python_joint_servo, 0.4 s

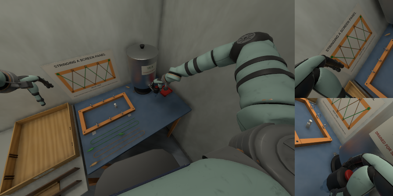R joints 95 60 -125 93 -112 10 -141, 536 -238 156, 0 1 -100, 84 54 1, 39, tips 13 14 105, 21 65 105, 6 65 106. L joints 58 83 -41 121 94 -89 80, 469 292 356, 0 0 -100, -100 0 0, 81, tips 13 10 103, 18 -89 104, 3 -90 105. Torso joints 328. Head -17 49. Camera 93 -22 671, 59 -20 -78, -30 -95 2
right.servo_j([1.653, 1.056, -2.182, 1.630, -1.956, 0.167, -2.467])
right.gripper.move(0.039)
right.move_thumb(0.013, 0.014, 0.105)
right.move_index(0.021, 0.065, 0.105)
right.move_middle(0.006, 0.065, 0.106)
left.servo_j([1.009, 1.456, -0.721, 2.116, 1.642, -1.545, 1.404])
left.gripper.move(0.081)
left.move_thumb(0.013, 0.010, 0.103)
left.move_index(0.018, -0.089, 0.104)
left.move_middle(0.003, -0.090, 0.105)
torso.move(0.328)
head.move(-0.304, 0.854)

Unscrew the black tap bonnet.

right.servo_j([1.438, 1.099, -1.821, 1.750, -2.588, 0.775, -1.945])
right.gripper.move(0.050)
right.move_thumb(0.013, 0.008, 0.105)
right.move_index(0.021, 0.071, 0.105)
right.move_middle(0.006, 0.071, 0.106)
left.servo_j([1.007, 1.455, -0.721, 2.114, 1.642, -1.543, 1.401])
